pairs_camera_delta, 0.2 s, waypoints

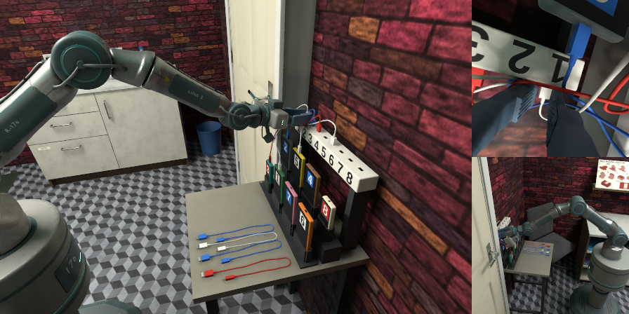R 217 -137 861, 89 -9 45, -43 -46 77, 20. Base. Camera 1360, -6 -85 -52

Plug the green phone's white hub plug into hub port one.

position x=-46 y=+9 z=-21 rotation rx=+0.1 ry=+0.0 rz=+0.1 grip=+1 | base forward=+0 left=+0 turn_left=+0.0
